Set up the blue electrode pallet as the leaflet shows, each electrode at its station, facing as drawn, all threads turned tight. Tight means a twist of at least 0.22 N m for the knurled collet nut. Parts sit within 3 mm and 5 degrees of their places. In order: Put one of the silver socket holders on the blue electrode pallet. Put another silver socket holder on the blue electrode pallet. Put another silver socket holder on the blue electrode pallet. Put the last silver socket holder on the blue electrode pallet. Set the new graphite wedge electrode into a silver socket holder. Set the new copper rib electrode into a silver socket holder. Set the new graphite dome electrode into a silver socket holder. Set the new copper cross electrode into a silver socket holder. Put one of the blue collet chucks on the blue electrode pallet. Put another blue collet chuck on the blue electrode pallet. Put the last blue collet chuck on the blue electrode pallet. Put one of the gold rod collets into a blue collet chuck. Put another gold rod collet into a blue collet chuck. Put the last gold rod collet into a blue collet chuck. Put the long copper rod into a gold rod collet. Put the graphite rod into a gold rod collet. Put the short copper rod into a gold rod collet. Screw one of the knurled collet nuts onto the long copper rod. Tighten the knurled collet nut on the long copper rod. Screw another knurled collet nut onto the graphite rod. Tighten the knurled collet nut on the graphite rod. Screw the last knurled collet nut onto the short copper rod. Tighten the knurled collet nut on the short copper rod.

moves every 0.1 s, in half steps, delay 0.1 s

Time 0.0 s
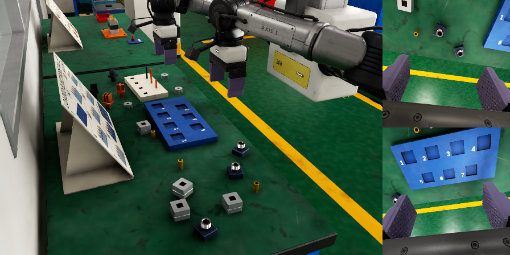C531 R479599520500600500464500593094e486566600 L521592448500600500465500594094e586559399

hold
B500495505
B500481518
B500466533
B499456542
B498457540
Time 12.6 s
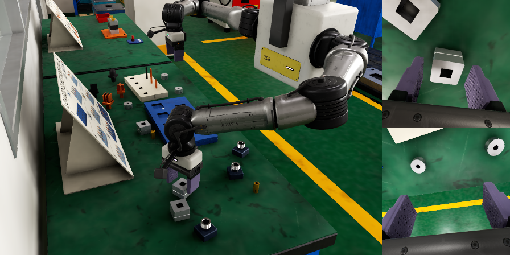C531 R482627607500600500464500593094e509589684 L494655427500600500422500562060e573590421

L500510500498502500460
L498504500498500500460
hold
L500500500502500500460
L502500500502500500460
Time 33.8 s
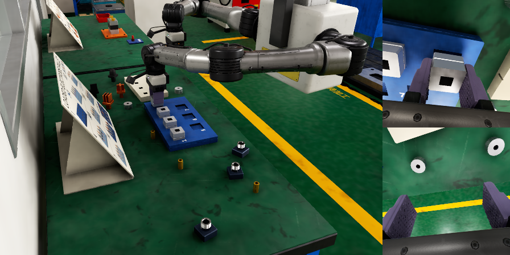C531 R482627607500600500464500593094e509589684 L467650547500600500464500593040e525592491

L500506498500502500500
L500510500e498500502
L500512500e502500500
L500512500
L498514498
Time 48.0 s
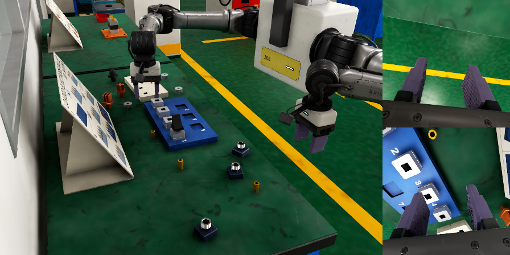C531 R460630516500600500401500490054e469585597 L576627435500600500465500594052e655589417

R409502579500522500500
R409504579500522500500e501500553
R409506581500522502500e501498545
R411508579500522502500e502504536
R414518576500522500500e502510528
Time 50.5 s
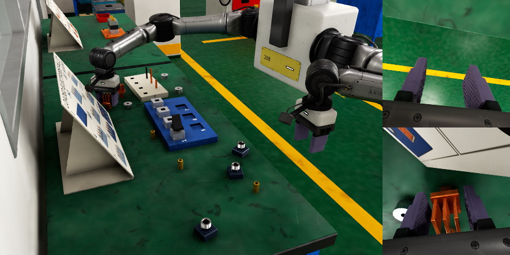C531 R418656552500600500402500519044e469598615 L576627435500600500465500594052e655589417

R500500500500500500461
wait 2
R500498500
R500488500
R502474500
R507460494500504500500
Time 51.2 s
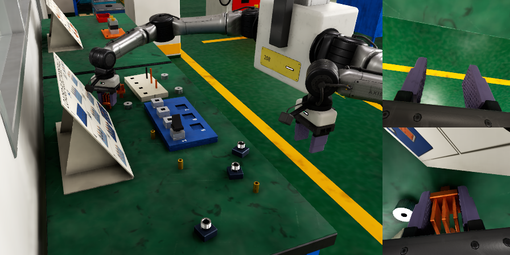C531 R419655552500600500402500519034e469598616 L576627435500600500465500594052e655589417

R517452486500508500500
R548456465500522500500
R580466444500538500500e500482498
R600472431500546500500e497482484
R605476428500548498500e496482474
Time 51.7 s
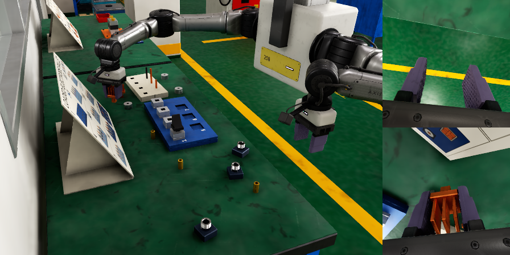C531 R428645545499600500406499535034e469593616 L576627436500600500465500594052e655589417

R605478428500548498500
R605480428500548500500
R607482426500550500500
R607480426500550498500
R605482428500548498500e503486436
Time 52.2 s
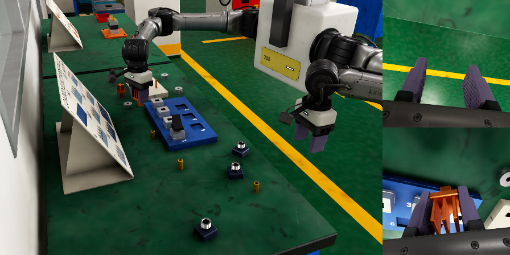C531 R456640527499600500431499572034e468590607 L576627436500600500465500594052e655589417

R600488431500546500500
R584498443500538500500
R562508456498528498500
R534518476498518498500
R511522494
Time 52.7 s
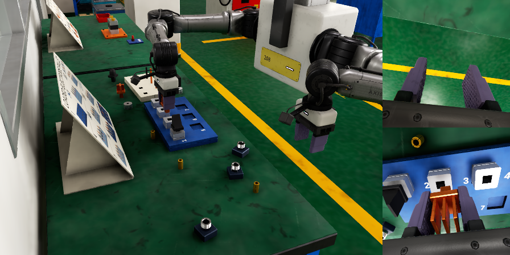C531 R480638510500600500462500592034e470589591 L576627435500600500465500594052e655589417

R500514500
R498504500
hold
hold
R500502500
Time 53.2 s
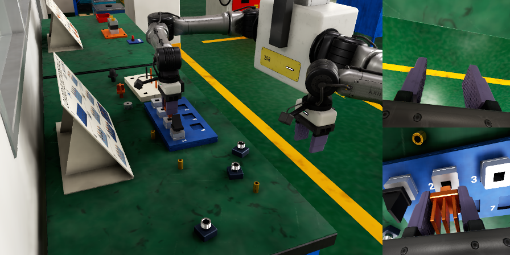C531 R482641509500600500465500594034e470591590 L576627435500600500465500594052e655589417

R498506500
R496508499
R496510499
R498510500
R500510500
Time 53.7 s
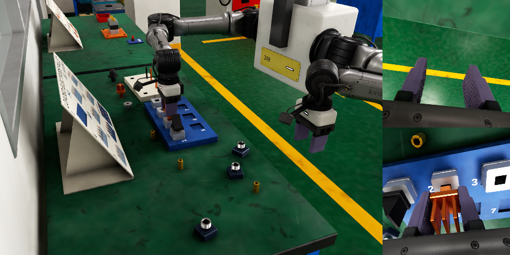C531 R481643509500600500465500594034e470592590 L576627435500600500465500594052e655589417

R500510500
R500510500
R500510500
R500510500
R500510500
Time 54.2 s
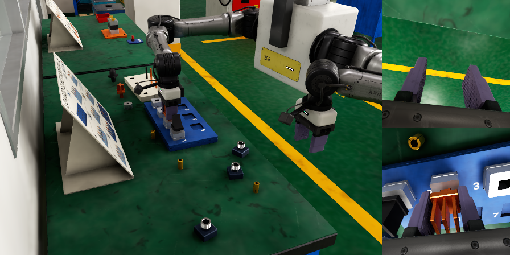C531 R481646509500600500465500594034e470594590 L576627435500600500465500594052e655589417

R500510500
hold
hold
R500498500
hold
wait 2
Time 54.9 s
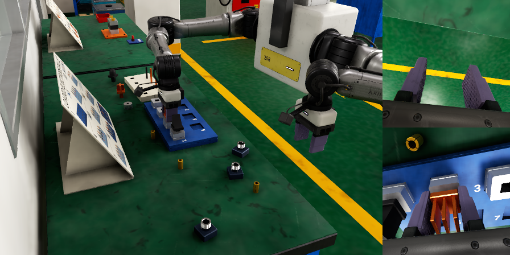C531 R481648509500600500465500594034e470595590 L576627435500600500465500594052e655589417

R500500500500500500512
hold
hold
hold
R500498500
R498490500
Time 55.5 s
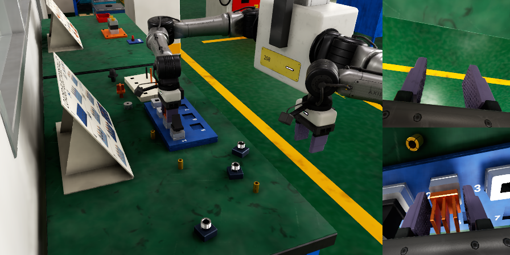C531 R481648509500600500465500594046e470595590 L576627435500600500465500594052e655589417

R498478498
R500468498
R500456500500500500508
R497434505500504500500
R488418519500508500500
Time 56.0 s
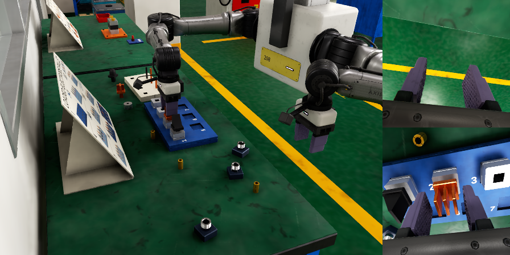C531 R481639509500600500465500594046e470591590 L576627435500600500465500594052e655589417

R468424550500512500500
R448442583502516500500e494468585
R436468604502518500500e497476601
R431488609500516500500
R430504609500516500500
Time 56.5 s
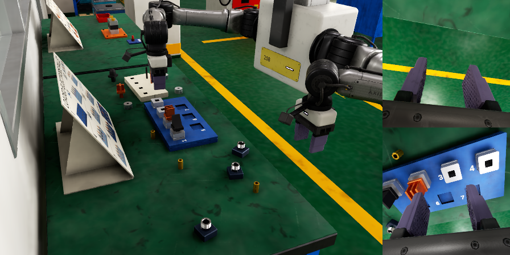C531 R469624528500600500478500597054e469583606 L575627436500600500465500594052e655589417

R431510609502518500500
R432512611502518500500
R430512609500518500500
R430512609500518500500e527502586
R430512609500518500500
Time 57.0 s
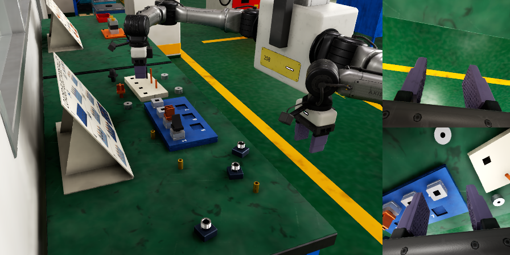C531 R451627557500600500494500600054e472586633 L576627435500600500465500594052e655589417

R430510609500518502500
R431512609500518502500
R431512609502516500500
R430512611502516500500e524502544
R430512609500518500500
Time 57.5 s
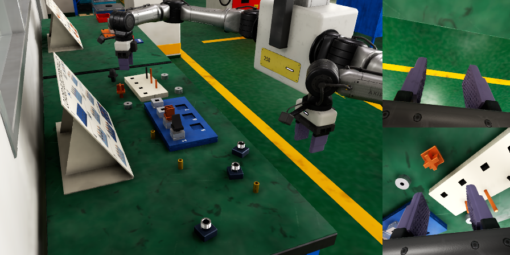C531 R432630586500600500509500600054e480588651 L576627435500600500465500594052e655590417

R431514609500518502500
R431520607500518502500
R434522602500516502500
R445530586500514500500
R458534562500512500500
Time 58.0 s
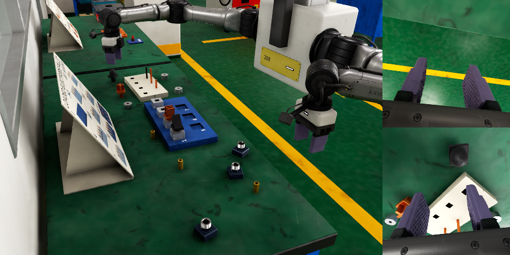C531 R414635615500600500525500597054e484590658 L576627435500600500465500594052e655589417

R476534532
R492526510502502502500e498500498
R498514500
R500504498
hold
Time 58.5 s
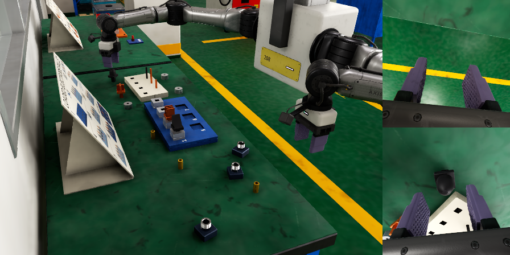C531 R410641621500600501529499596054e483591657 L576627435500600500465500594052e655589417

hold
R500508500498502500500
R500520498
R500538498500504500500
R500550498500506500500
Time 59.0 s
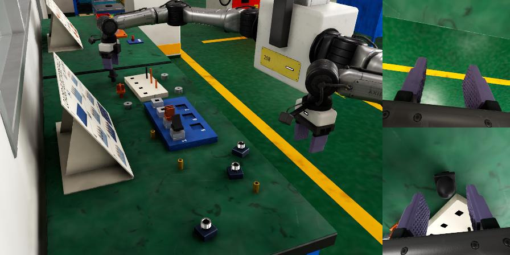C531 R410644621500600500530500595054e483592657 L576627435500600500465500594052e655589417

R500552498500506500500
R500544500
R500532500
R500520500500500500460
R500508498500500500460
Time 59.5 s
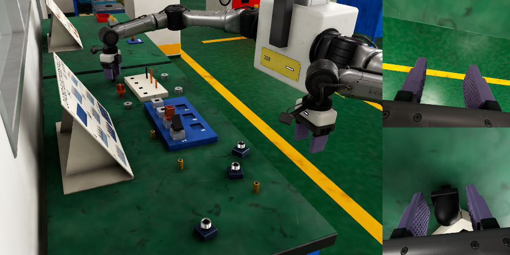C531 R410655621500600500533500594054e483596656 L576627435500600500465500594052e655589417

R500502498500500500460
hold
R500500500500500500460
R500500500500500500460
R500500500500500500466
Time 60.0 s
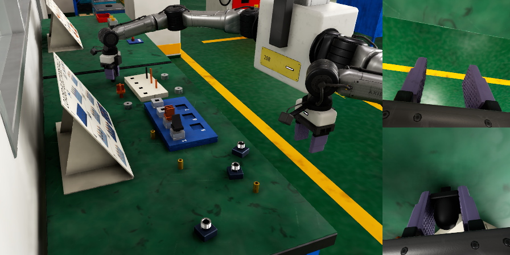C531 R409656621500600500534500594034e482597655 L576627435500600500465500594052e655589417

hold
R500498500
R500488500
R502476500
R503462495
R511456485500496500500
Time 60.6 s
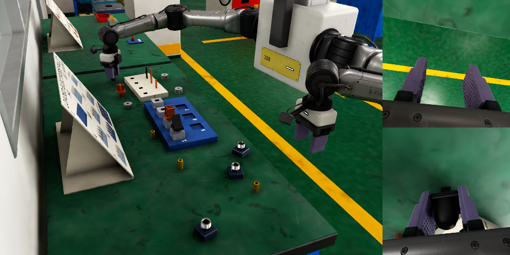C531 R410654621500600500533500594033e483596656 L576627435500600500465500594052e655589417

R531460454500490500500
R553472423500484500500e504484507
R565480402500480500500e497488497
R570484397500478498500e494490491
R572486397500478498500
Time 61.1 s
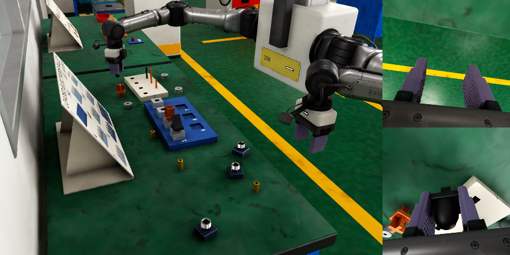C531 R420645606499600500523500597033e483592657 L576627435500600500465500594052e655589417

R570488397500478498500
R570488397500476498500
R571488395500476500500
R572488397500478500500e473492453
R570488397500478498500e474490444
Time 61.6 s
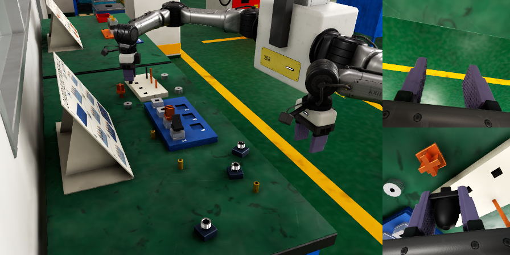C531 R439641579499600501502499600033e479592650 L576627435500600500465500594052e655589417

R570486397498478498500e472494436
R570488397498478498500e473498430
R570488399500478500500e475494422
R570490399500478500500e476496415
R570490399500478500500e481494410
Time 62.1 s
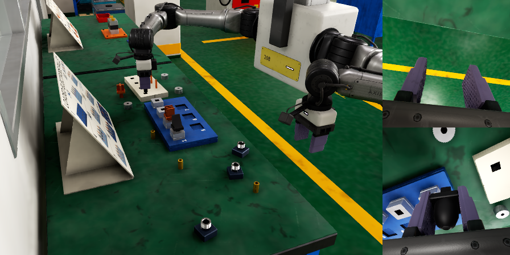C531 R457638552500600500482500598033e472590632 L576627435500600500465500594052e655589417

R567494404500478500500e485492411
R554504421500482500500
R539514443500488498500
R520522469500494498500
R506522490
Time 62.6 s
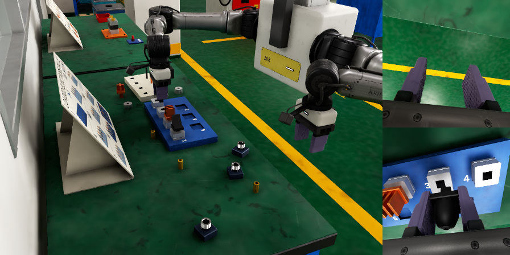C531 R473638529500600500466500594033e468590611 L576627435500600500465500594052e655589417

R500514502
hold
hold
hold
R500500500
R500504500
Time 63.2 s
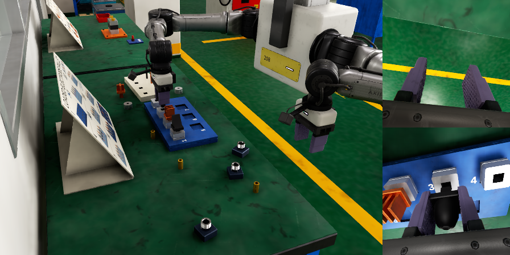C531 R474641528500600500465500594033e468591609 L576627435500600500465500594052e655589417

R500510498500498500500
R500512498
R500510500
R500510500
R500512500
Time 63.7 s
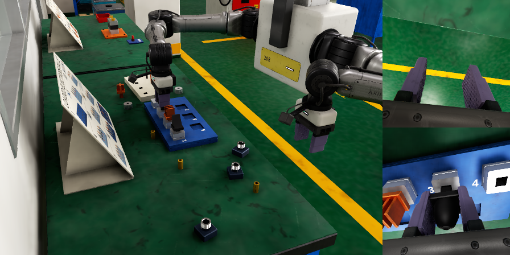C531 R474644528500600500464500593033e468593609 L576627435500600500465500594052e655589417

R500512500
R500512500
R500512500
R500512500
R500510500
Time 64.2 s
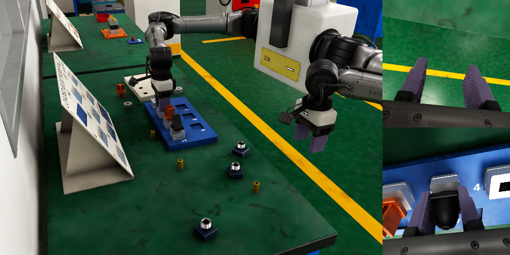C531 R474647528500600500464500593033e468594609 L576627435500600500465500594052e655589417

R500506500
hold
R500502500
hold
R500502500500500500513
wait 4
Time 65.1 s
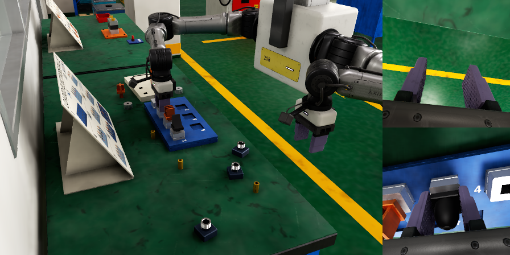C531 R474648528500600500464500593040e468595609 L576627435500600500465500594052e655589417

hold
hold
R500494500
R500482500
R500470500
R500462500500500500508
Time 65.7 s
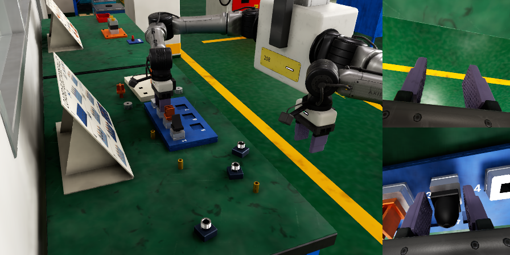C531 R474647528500600500464500593046e468595609 L576627435500600500465500594052e655589417

R498450500
R497434503500502500500
R478428521500504500500e502458526
R452434551500504500500
R430456574500506500500
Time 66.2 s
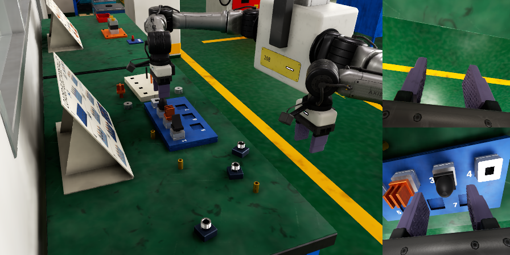C531 R472632530500600500465500594054e469587611 L576627435500600500465500594052e655589417

R418484585500506500500
R415504588500506500500
R415518590500506500500
R417524590500506502500
R417526588500506502500e518504555
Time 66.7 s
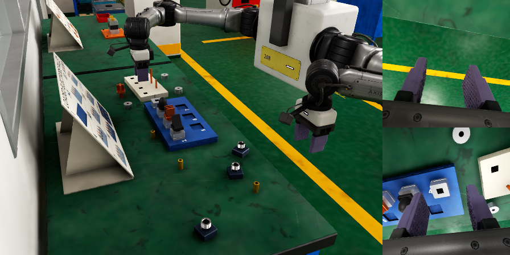C531 R451628551500600499470501595054e472587631 L576627435500600500465500594052e655588417

R418528585
R420530583500504500500
R430536572500506500500
R445540557
R467538536500502502500
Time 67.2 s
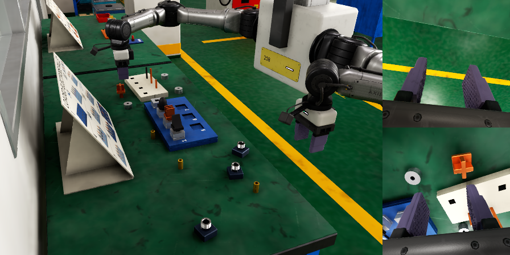C531 R430636574500600499475501597054e475590642 L576627435500600500465500594052e655589417

R485532516500502502500
R497520503
R500508498
hold
hold
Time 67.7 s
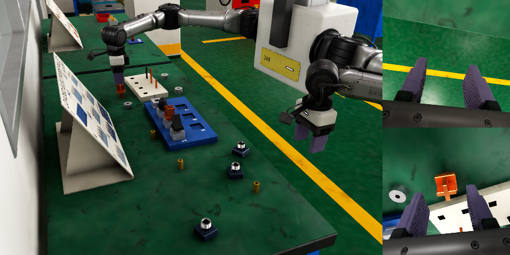C531 R425643578500600499476500597054e476593643 L576627435500600500465500594052e655589417

hold
R500508500
R500518500
R502534502
R504544501502500500500
R504546501
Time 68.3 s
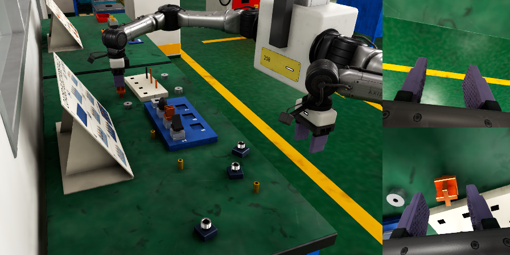C531 R425647578499600499476500597054e476594643 L576627435500600500465500594052e655589417

R502540500500498500500e499510496
R500528500e500504498
R500516500500500500460
R500508500500500500460
R500502500500500500460
